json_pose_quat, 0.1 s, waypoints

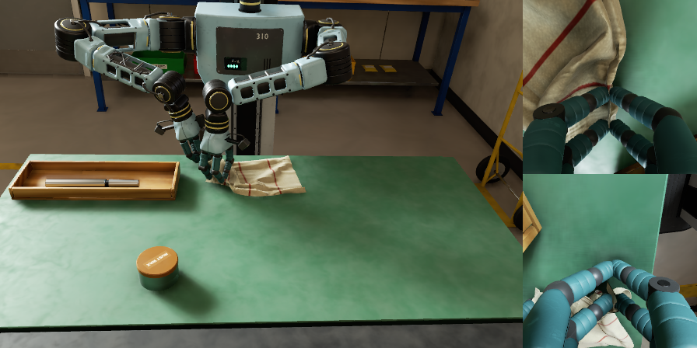R 345 -134 24, 0 35 -94, -99 10 4, 0, tips 18 -2 131, 19 6 133, -19 11 131, -19 -3 131. L 441 -90 25, 8 -2 -100, 86 -50 8, 0, tips 19 6 131, 19 -7 131, -19 -7 131, -19 7 131. Base. Camera 1448 -42 706, -83 6 -56, 4 100 4
{"right": {"position": [0.345, -0.134, 0.024], "rotation": [0.117, -0.657, 0.733, 0.131], "gripper": 0.000, "thumb": [0.018, -0.002, 0.131], "index": [0.019, 0.006, 0.133], "middle": [-0.019, 0.011, 0.131], "ring": [-0.019, -0.003, 0.131]}, "left": {"position": [0.441, -0.090, 0.025], "rotation": [0.028, 0.865, 0.501, 0.030], "gripper": 0.000, "thumb": [0.019, 0.006, 0.131], "index": [0.019, -0.007, 0.131], "middle": [-0.019, -0.007, 0.131], "ring": [-0.019, 0.007, 0.131]}, "base": [0.000, 0.000, 0.000]}

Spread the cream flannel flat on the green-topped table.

{"right": {"position": [0.345, -0.134, 0.022], "gripper": 0.001, "thumb": [0.019, 0.029, 0.107], "index": [0.019, -0.041, 0.089], "middle": [-0.019, -0.032, 0.095], "ring": [-0.019, 0.037, 0.092]}, "left": {"position": [0.464, -0.090, 0.025], "rotation": [0.056, 0.821, 0.566, 0.055], "thumb": [0.019, -0.024, 0.108], "index": [0.019, 0.035, 0.094], "middle": [-0.019, 0.036, 0.093], "ring": [-0.019, -0.035, 0.093]}}
